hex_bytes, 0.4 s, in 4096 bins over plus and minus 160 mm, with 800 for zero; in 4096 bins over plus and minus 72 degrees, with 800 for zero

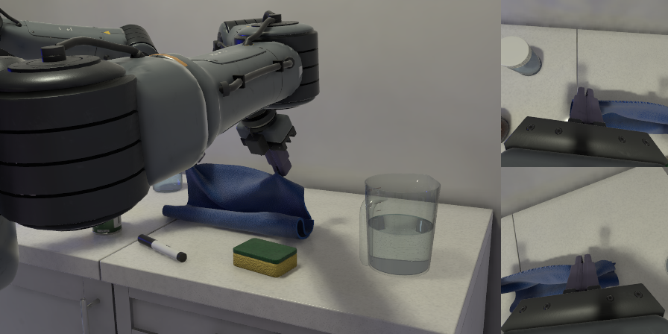R 57 269 1101, 33 82 46, 81 1 -59, 4. L -124 270 1233, 34 82 45, 80 0 -60, 4. Base. Camera 398, 0 24 97, 100 2 0

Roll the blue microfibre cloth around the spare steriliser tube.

3B27F36A07FB561805F603B18066A07F8561802F5E800800800
